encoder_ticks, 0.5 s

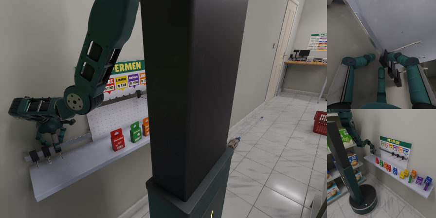R joints -30 24 62 -47 -84 -77, 530 144 91, 21 -2 -98, -40 91 -10, 36, tips 0 -26 153, 22 13 153, -24 14 152. Torso joints 843. Base. Camera -264 277 508, 61 -70 -38, -76 -65 -3
1710,2322,2758,1513,1093,1177,36,0,-26,153,22,13,153,-24,14,152,843,0,0,2048

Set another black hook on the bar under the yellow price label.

1711,2327,2741,1512,1103,1185,24,0,-16,153,20,12,153,-17,10,152,843,0,0,2048
